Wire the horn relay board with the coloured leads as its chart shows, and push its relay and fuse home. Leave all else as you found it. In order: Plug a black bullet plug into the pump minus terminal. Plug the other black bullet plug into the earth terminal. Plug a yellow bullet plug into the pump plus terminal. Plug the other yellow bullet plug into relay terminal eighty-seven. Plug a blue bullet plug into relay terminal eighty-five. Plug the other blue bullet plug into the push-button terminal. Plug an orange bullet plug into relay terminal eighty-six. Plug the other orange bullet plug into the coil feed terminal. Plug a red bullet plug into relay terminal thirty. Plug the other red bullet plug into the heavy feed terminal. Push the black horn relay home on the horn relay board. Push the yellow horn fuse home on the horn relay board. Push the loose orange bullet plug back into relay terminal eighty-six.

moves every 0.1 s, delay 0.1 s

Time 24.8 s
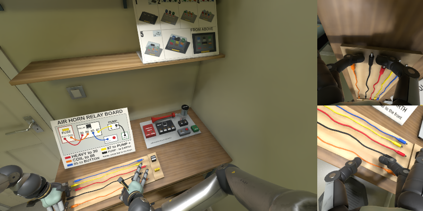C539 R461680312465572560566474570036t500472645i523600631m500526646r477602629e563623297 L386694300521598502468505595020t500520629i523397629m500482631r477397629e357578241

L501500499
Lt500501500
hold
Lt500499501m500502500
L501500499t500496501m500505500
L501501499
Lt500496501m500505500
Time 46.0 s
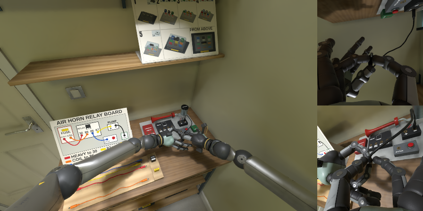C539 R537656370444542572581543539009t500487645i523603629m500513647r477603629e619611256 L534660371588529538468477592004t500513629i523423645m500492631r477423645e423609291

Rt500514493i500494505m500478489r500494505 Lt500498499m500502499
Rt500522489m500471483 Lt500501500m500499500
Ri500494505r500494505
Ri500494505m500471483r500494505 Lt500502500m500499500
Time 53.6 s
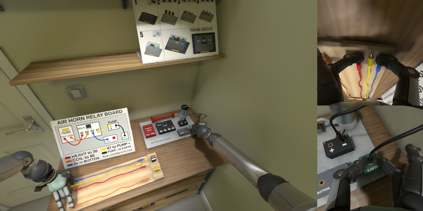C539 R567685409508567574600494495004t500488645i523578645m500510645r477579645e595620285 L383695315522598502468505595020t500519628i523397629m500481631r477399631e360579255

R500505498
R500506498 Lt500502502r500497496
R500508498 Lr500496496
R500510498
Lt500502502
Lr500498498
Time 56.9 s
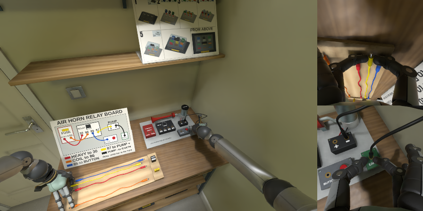C539 R566682403508567574600494495010t500485645i523579645m500513645r477579645e599620280 L383694315522598502468505595007t500515629i523397629m500490631r477399631e360579254

R487483466500497499500i500517489m500504501r500516489e517497482 Lt500499498i500505504m500505496r500503502
R475487468500495498500i500512491r500511492 Li500507506m500505497r500505504
R462494471500492498500i500508494r500507494 Lt500497499i500507506r500506505
R455498473500490498500i500504497m500501500r500505496e497503498 Li500506505m500504499r500506505
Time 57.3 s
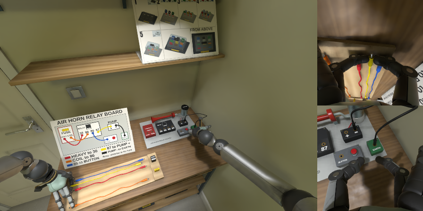C539 R560675390506567574600492499022t500479645i523599633m500519646r477597633e606619273 L383694314522598502468505595006t500515628i523401632m500491630r477401633e360579255

R453499474500490497500e495503502 Li500506505m500503499
R453499474500490497500e493504504 Lt500497499i500506505r500506504
R454500473499490497500e491505504 Lm500504499
R454500474499490497500i500501499e489505506 Lt500497499
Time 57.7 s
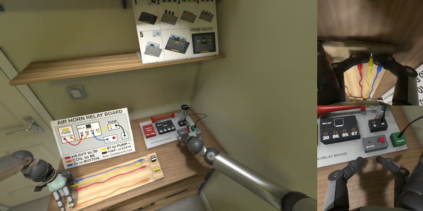C539 R539674379497567574598488515023t500479645i523602630m500520646r477602629e604620273 L383694314522597501468507595005t500515628i523403634m500492630r477403634e360579255

R453499474500490498500e487506507 Lr500506505
R453499474500490498500e485506508
R454499474500490497500e483506510
R454500474499490497500e482506511
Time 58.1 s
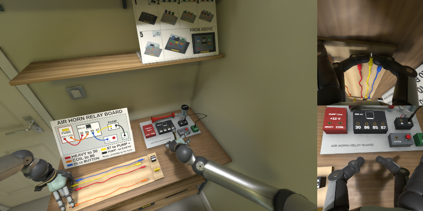C539 R518674368489568573594484529024t500479645i523602629m500520646r477602629e599622276 L383694314522597500468507595005t500514628i523405635m500492630r477403634e360579255

R453499474499490498500
R453499474500490497500
R454499473500490497500e476505513
R454499474500490498500e474504513
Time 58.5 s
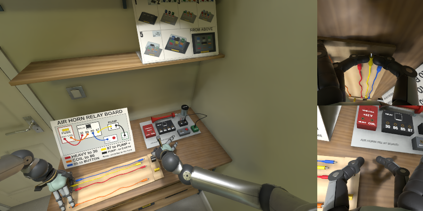C539 R497673357481569570588480544024t500479645i523602629m500520646r477602629e590625281 L383694314522597500468507595005t500514628i523405636m500492630r477404635e361579256

R454499475500490498500e472505512
R453499474499489497500e469506511
R454499474499490497500e469505509
R453499473499490497500e467505506
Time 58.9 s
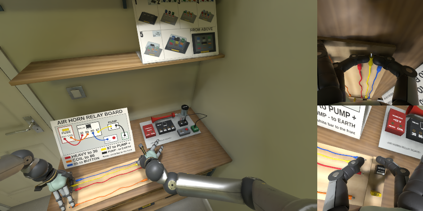C539 R476673346473570566579477557024t500479645i523603629m500520646r477602629e579627287 L383694315522597500468507595005t500514628i523405636m500492630r477404635e361579256

R454499474500490498500e467505503
R467508472500491498500e476504500 L500500500
R486520471499494498500e491503496 L500497500
R500523476 L501494500
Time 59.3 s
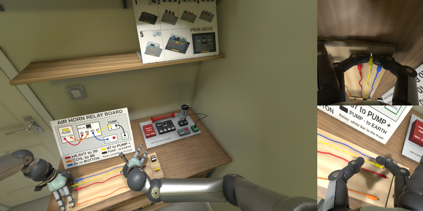C539 R458673336467571562570474567024t500479645i523603629m500520646r477602629e566628290 L383694314522597500468507595005t500514628i523405636m500492631r477404635e361579255

R509519484500499500500 L501492499
R509511491500499501500 L501493499t500497499
Li500499499m500503499r500499499
Li500497498r500497498
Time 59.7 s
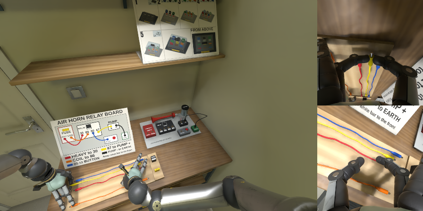C539 R459682327465572560567474570024t500479645i523603629m500520646r477602629e567629288 L383692314522598502468505595004t500514628i523409639m500492631r477409638e360577254

Lt500498499i500496497
Rt500499500m500501500 Li500495496m500504498r500498499
R501497499t500496500m500504500 L501498499t500496498i500497498m500506496
R502493499t500494500m500506500 L502496499i500500499m500507496r500502501
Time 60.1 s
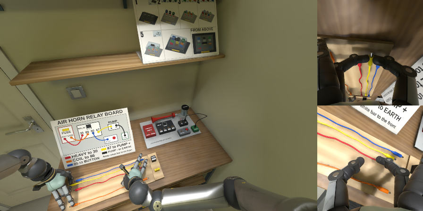C539 R459682327465572560567474570024t500478645i523603629m500520646r477602629e567629288 L383692315522598502468505595004t500514628i523408638m500491631r477406636e360577253

R502493500 L501488499501500498500i500501501r500503502
L500478499502500495500r500504503
R501499499 L500466499504500492500i500506504r500506504
L500454499506501488500i500503502r500505503
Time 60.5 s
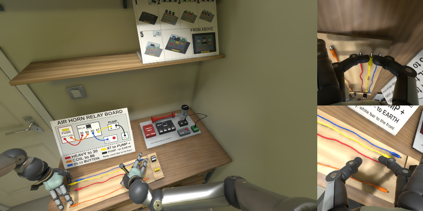C539 R459680327465572560567474570034t500473645i523603629m500525646r477602629e568629288 L383687314525597503468505595004t500514629i523408638m500492631r477409638e358575251

L500447499506501485500t500495498r500502501
L500446498506500484500t500494497m500509495r500502501
L500447499507500485500m500510494r500503501
L501449499507500485500t500493496m500512493
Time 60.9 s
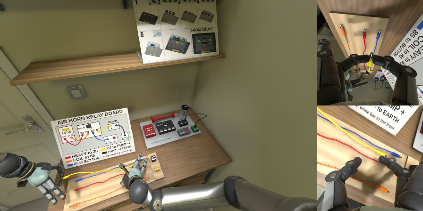C539 R459680327465572560567474570035t500473645i523603629m500526646r477602629e568629288 L383666315544589511469503595004t500513629i523414642m500492631r477413641e354567240

L507455501506501486500t500492495m500513492r500503502
L515459504505501487500t500491495m500514491r500505502
L523464506504500489500
L529468509504500491500t500492495m500513492r500502501
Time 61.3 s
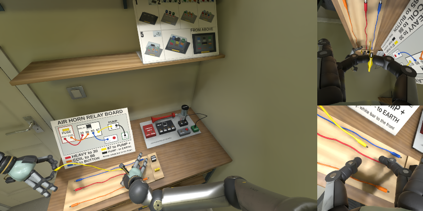C539 R459681327465572560567474570035t500473645i523603629m500526646r477602629e568629288 L387645316561577519470501595004t500513629i523414642m500492631r477417643e353562232

L534472510503500493500t500494497m500511494r500503501
L536477510502500495500t500496498i500498499m500507496
L534480510
L531484509e500498509
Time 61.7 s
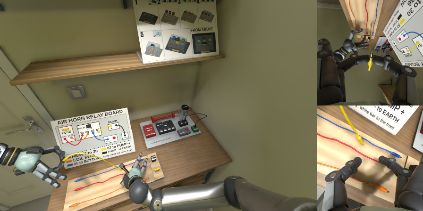C539 R459681327465572560567474570035t500473645i523603629m500526646r477602629e568629288 L400633320569569522470500595004t500513629i523413642m500492631r477422645e352561230

L526487507e500497509
L522490506501500499500
L515494503
hold
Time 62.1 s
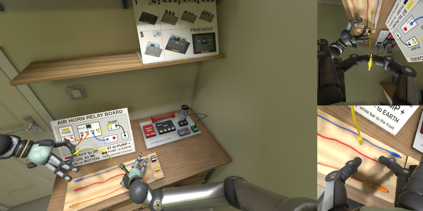C539 R459681327465572560567474570035t500473645i523603629m500526646r477602629e568629288 L412628324570568522470500595004t500513629i523412641m500492631r477423645e352560233

hold
hold
hold
hold
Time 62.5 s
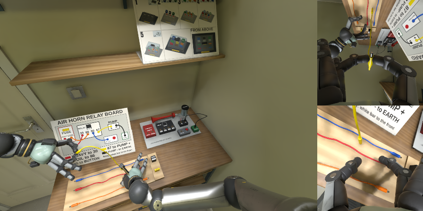C539 R459681327465572560567474570035t500473645i523603629m500526646r477602629e568629288 L413627324570568522470500595004t500513629i523412641m500492631r477423645e353560234

R502500499 L502499498
hold
R502499499
hold
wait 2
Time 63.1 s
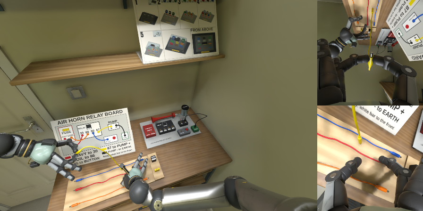C539 R459681327465572560567474570035t500473645i523603629m500526646r477602629e568629288 L413627324570568522470500595004t500513629i523412641m500492631r477423645e352560233

R495501501500500503500t500503500m500498500
R489504503500500507500t500506500m500495500
R484506504499500511500
R481506505499499513500t500505500m500495500
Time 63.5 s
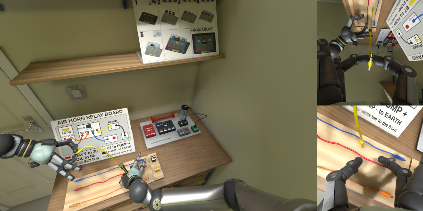C539 R456682328461570560568478570032t500474645i523603629m500524646r477602629e567630286 L413627324570568522470500595004t500513629i523412641m500492631r477423645e352560233

R482506506500499510500t500503499m500497499e493504495
R484506508500500507500t500507498i500497503m500490497r500497503
R487504510t500501500i500500499m500500501r500501500
R490504509t500505499i500498501m500494499r500499501
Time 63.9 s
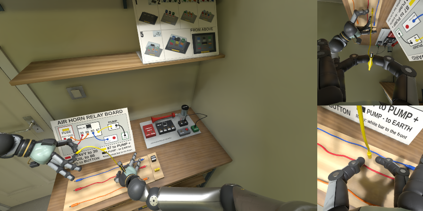C539 R447685332451564559570489570018t500481644i523602630m500517645r477601630e564632283 L413627324570568522470500595004t500513629i523412641m500492631r477423645e352560233

R495501505t500498501i500501499m500503502r500501499
Ri500504496
Ri500504496m500503501r500503497
Ri500504496
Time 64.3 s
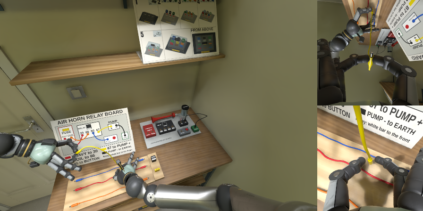C539 R445686334451564559570489570019t500481645i523600632m500518647r477600631e561632283 L413627324570568522470500595004t500513629i523412641m500492631r477423645e353560233

Rt500502500i500503497m500498500r500502498
Rt500505500m500495500
R500499499
Rt500505500m500495500
Rt500505500m500495500
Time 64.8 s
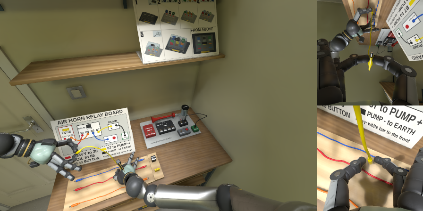C539 R445686334451564559570489570014t500483645i523599632m500515647r477600632e561632283 L413627324570568522470500595004t500513629i523412641m500492631r477423645e353560233

Rt500505500m500495500
Rt500505500m500494500
Rt500507497i500502498m500488495r500502498
Rt500513493i500499501m500477487r500499501
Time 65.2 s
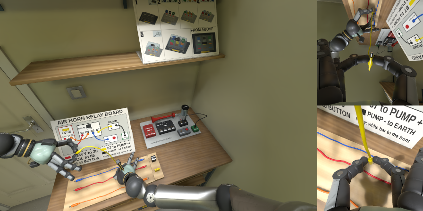C539 R445686334451564559570489570007t500487645i523599632m500512648r477600632e561632283 L413627324570568522470500595004t500513629i523412641m500492631r477423645e352560233

R502499500499500500500t500519489i500496503m500469480r500496503 L502498500
R509495506499503500500i500494504m500470482r500494505 L509496505
R518489513500506501500t500520490i500494505m500470482r500493505 L517494511
R528485520501510501500i500493505r500493505e513496506 L525490517500501499500
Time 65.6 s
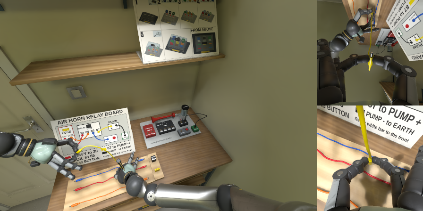C539 R445685334451565559571489570004t500488644i523596635m500510646r477597634e562632283 L414627324570568522470500595004t500513629i523412641m500492631r477423645e353560235

R535481526500513501500i500493504e515494508 L532487522
R539479530500515502500i500494504r500495503e515494507 L535487526501500499500
R539481530500515502500i500495503r500496503e514495505 L536489526501500498500
R541484531501515501500i500495503r500496502e514495504 L537493527
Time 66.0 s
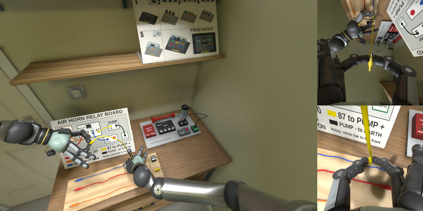C539 R458679344461564566581491558004t500489644i523588640m500510646r477590639e569630285 L425623333571567522471500596004t500513629i523412641m500492631r477423645e355563246

R542488533501514501500i500497502r500497502e514495504 L538497527500501498500
R542494533500513502500i500498501r500499500e514496502 L539501527501501498500
R542496533500513502500r500498501e512496500 L539504528
R543497532501513501500e510497500 L539505528501500499500
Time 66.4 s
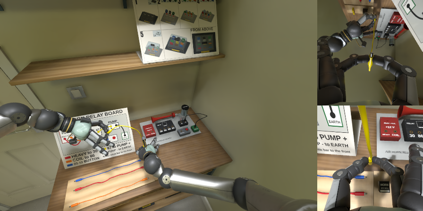C539 R479673361476563574593493536004t500489644i523583643m500510646r477585642e576628286 L443621346573565521472500596004t500513629i523412641m500492631r477423645e361566261

R542497532501513501500i500499500r500497501e509497501 L539506528501500498500t500495497m500508495r500499500
R543497533500513501500e507497501 L538506527t500494496m500510494
R542496533500513502500e505497501 L538505528501500499500t500495497m500508495
R543497533501513502500i500497501r500496502e504498502 L539506528501500498500t500494496m500510494
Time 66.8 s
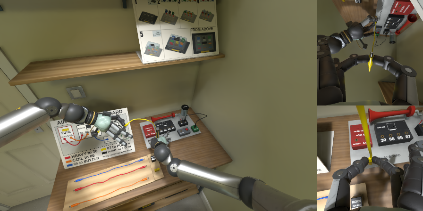C539 R497672375490563577598495517004t500489644i523582644m500510646r477582643e580626286 L460624359575563521473500596004t500513629i523412641m500492631r477422645e370570277

R542497533501513501500e501498503 L539506527t500495497m500508495
R542497533500513501500e498498504 L538505527501500499500t500494496m500510494
R542496533500513501500t500519491i500498501e497498506 L538505528501501498500t500493496m500511494
R542497533500513501500e495497508 L538506528t500492495m500512492
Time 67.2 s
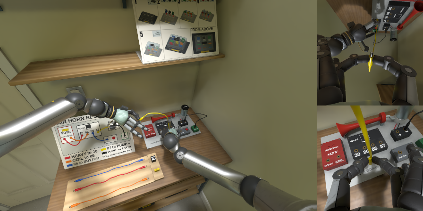C539 R516672390504562578600497497004t500489644i523579644m500510646r477579645e582625286 L477627372576561521473500596004t500513629i523412641m500492631r477422645e384573290

R541497534501513502500e493496510 L538506528501500499500t500491495m500514492
R536498533501510502500 L532505528501500499500m500514491
R531498534500508501500 L526507528501500499500
R521500533500505500500 L517508529501499499500t500492495m500512492
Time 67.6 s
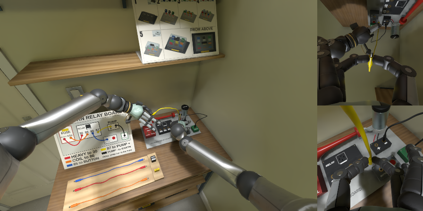C539 R534671405517562577598499479004t500488644i523578645m500510646r477578645e579624290 L493630384578559520475500597004t500513629i523412641m500492631r477422645e403573302

R513501532 L510509528501500499500t500493496m500511493r500501500
R508501528500501500500 L505507525500500499500t500494496m500510494
R505501521 L503505518t500496497m500507496
R502500510 L501501508501499500500
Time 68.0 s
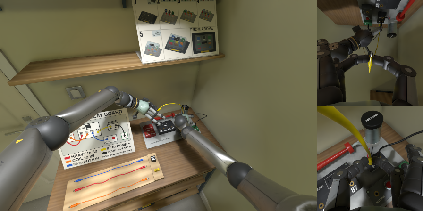C539 R542672419520563575597499475004t500488644i523578645m500510646r477578645e572621297 L498634397579558520475501597003t500513629i523412641m500492631r477423645e424571308

hold
R499497498 Lr500499500
Re500496504 L498499496
hold
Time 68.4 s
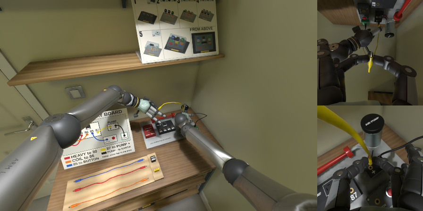C539 R542673422520563575597499474004t500488644i523578645m500510646r477578645e570620298 L499634400579557521475500597004t500513629i523412641m500492631r477423645e429571309

hold
hold
hold
R499498498
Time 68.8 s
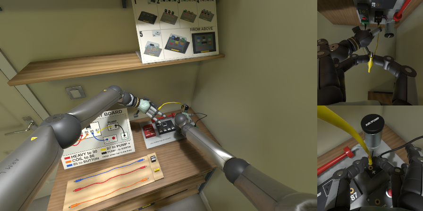C539 R542673423520563575597499475004t500488644i523578645m500510646r477578645e571619299 L499635400579558521475500597004t500513629i523412641m500492631r477422645e430571309

R498497498 L498498494
L498498494
R499498498 L498498496
hold
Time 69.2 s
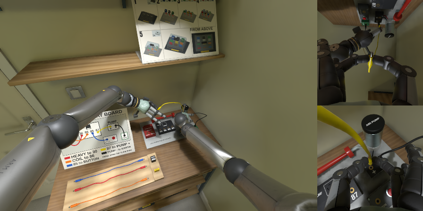C539 R542672422520563575597499475004t500488644i523578645m500510646r477578645e571619299 L498635400579558521475500597004t500513629i523412641m500492631r477422645e428571309

hold
R499505498500500498500
R498511497499500497500
R497513497499500497500
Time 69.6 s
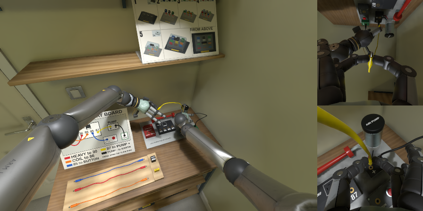C539 R542674422521563575597498474004t500488644i523578645m500510646r477578645e570619299 L498634400579558521475500597004t500513629i523412641m500492631r477422645e428571309

R498512497500500498500
R500509498
R500506498
R499504499
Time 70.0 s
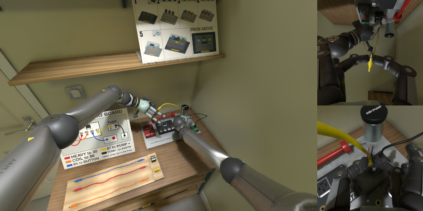C539 R542679422523562575597495475004t500488644i523578645m500510646r477578645e568620299 L498634400579558521475500597004t500513629i523412641m500492631r477422645e428571309

R499504499
R500504498
R500505498
R500508498
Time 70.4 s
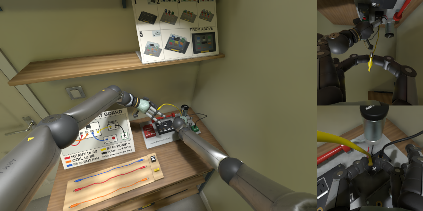C539 R541681422523562575597495475004t500489644i523578645m500510646r477578645e566620300 L498634400579558521475500597004t500513629i523412641m500492631r477422645e428571309

R500511498
R501514497
R501516497
hold
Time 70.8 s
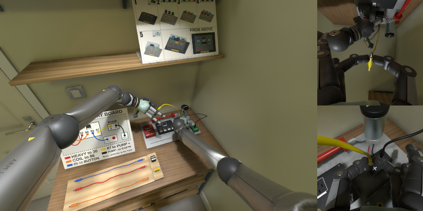C539 R541683423523562575597496474004t500489644i523578645m500510646r477578645e565620301 L498634400579557521475500597004t500513629i523412641m500492631r477422645e428571310

hold
hold
R501506498
R500502498
R500499498
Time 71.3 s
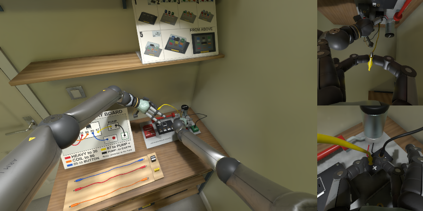C539 R541684423523562575597496475004t500489644i523578645m500510646r477578646e564620301 L498634400579558521475500597004t500513629i523412641m500492631r477422645e429571310

R500497498 L500499498
R500497498
hold
hold
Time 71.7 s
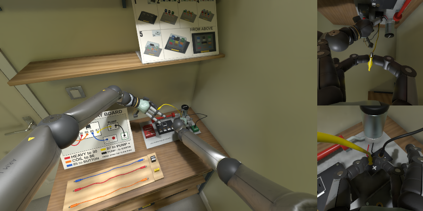C539 R541684421523563575597495475004t500489644i523578645m500510646r477578645e565620299 L498635400579558521475500597004t500513629i523412641m500492631r477422645e428571309

hold
R499498499t500515493m500476488
R498499499t500505498m500491497
Rt500499500m500500501
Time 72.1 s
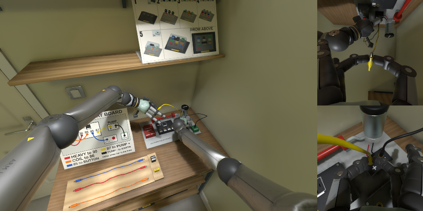C539 R541684422523562575597495475004t500489644i523578645m500511646r477578645e565620300 L498634400579558521475500597004t500513629i523412641m500492631r477422645e428571309

R498498498m500500499
R497494491t500499500m500500499e505500499
R496490483t500499500m500500499e513503494
R495485476t500497500m500501499
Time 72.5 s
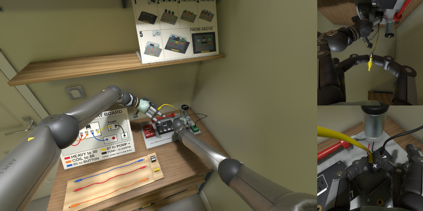C539 R540682419523562575597495475007t500487644i523578645m500513647r477578645e566620299 L498635400579558521475500597004t500513629i523412641m500492631r477422645e428571309

R493482471t500493500i500510495m500506500r500510495 L500500495501500499500
R494478465500498501500t500492500i500516491m500507500r500514492 L500507490503500498500
R496479460501495504500i500519488r500514492 L501516485505499496500
R499483457502491507500r500513491e539509464 L501522480508499494500
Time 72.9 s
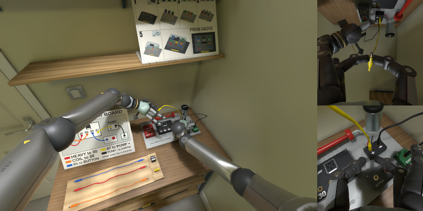C539 R538674406520563575597497477018t500481644i523588640m500518646r477587641e576624291 L499637398580555522475498597004t500513629i523412641m500492631r477422645e425573308

R502486456503487510500i500510492r500512491e543507456 L502525478510498493500
R502487457504485512500i500507495m500501500r500509492e540503452 L502526478510498493500
R500486460504485513500i500505496r500506495e535498456 L503525478510499493500t500496498
R493485465503485512500e528495467 L503526478510499493500
